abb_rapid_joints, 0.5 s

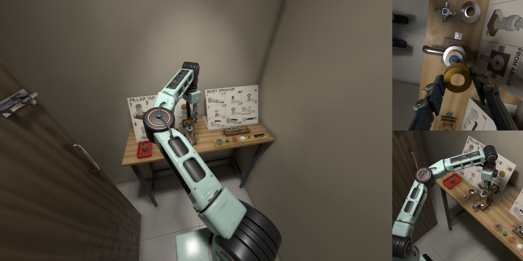R joints -34 73 -93 65 -104 -100 -148, 643 14 195, 0 1 -100, 89 45 0, 47. Torso joints 368. Base. Camera 3 118 672, 73 -15 -67, -20 -98 0
MoveAbsJ [-34.3,73.2,-92.8,64.7,-103.8,-99.8,-148.5], vmax, fine, tool0;
g_MoveTo 47.4;
Set_torso [368.4];
Set_base [0.0,0.0,0.0];

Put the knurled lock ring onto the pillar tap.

MoveAbsJ [-37.3,72.0,-91.1,67.2,-106.2,-98.3,-157.3], vmax, fine, tool0;
g_MoveTo 37.7;
Set_base [0.1,0.1,0.0];
